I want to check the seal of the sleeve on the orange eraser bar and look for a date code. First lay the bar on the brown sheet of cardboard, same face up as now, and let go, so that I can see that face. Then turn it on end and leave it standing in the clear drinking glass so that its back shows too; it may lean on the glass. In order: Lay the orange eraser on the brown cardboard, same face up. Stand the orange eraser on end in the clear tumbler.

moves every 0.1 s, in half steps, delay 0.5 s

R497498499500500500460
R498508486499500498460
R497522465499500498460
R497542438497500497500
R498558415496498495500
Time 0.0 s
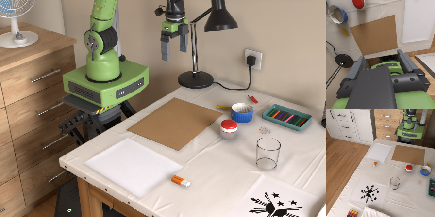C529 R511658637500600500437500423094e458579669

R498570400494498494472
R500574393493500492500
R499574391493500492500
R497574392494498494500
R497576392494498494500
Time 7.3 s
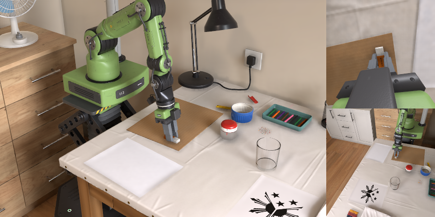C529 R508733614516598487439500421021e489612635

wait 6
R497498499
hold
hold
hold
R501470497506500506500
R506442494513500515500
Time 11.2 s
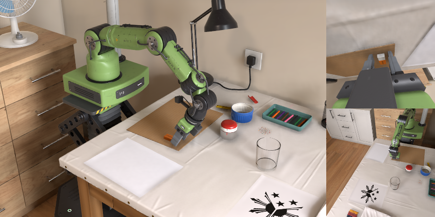C529 R513732610463588529438500421042e498639628

hold
hold
hold
R506474498496500493500
R515448493489500485500
R531424484480500475500
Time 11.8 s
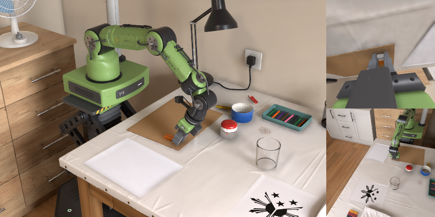C529 R513732610462588529438500421021e498640628

R547416477476498470500
R569420466472498463500
R587430458470498457500
R598440452467498456500
R606444450465498455500
R608446449464498453500
R607446447466498452500
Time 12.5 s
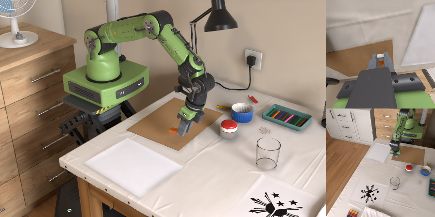C529 R519719607476595518439500421021e495624632

R607446447466498452500
R607448447466498452500
R605454448467498454500
R603464449470498459500
R600480452475498466500
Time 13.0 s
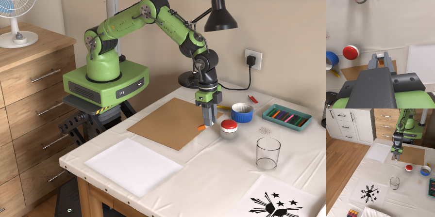C529 R544704595514598489440500420021e492614637

R593494456481500472500
R573504465487500479500
R550506474491500484500
R525504486
hold
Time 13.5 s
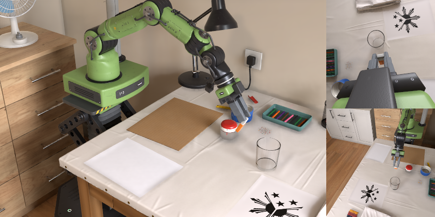C529 R572692581550579464441500419021e496617638

hold
hold
hold
R501522497
R506548494
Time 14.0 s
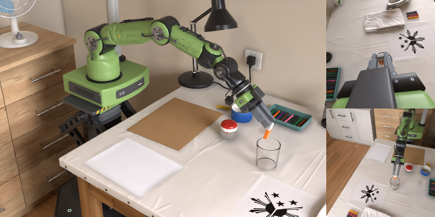C529 R589693573561566456442500419021e502633635

R510572493497500499500
R510574491
R508566493
R506554494
R503540497
R501530497
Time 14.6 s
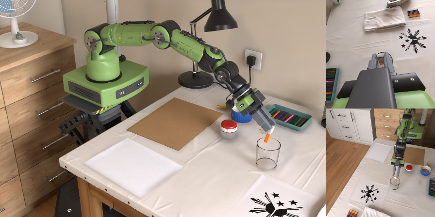C529 R590698573561566456442500419021e503638634

R499514498
R497504499
hold
hold
hold
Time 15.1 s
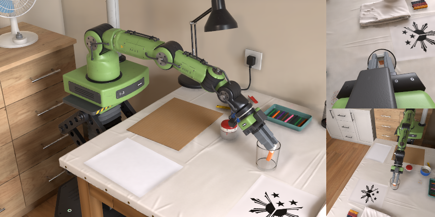C529 R592714571562565456442500419021e505657633

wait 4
R494496502500500500510
R494496502500500500504
R496496501
hold
hold
hold
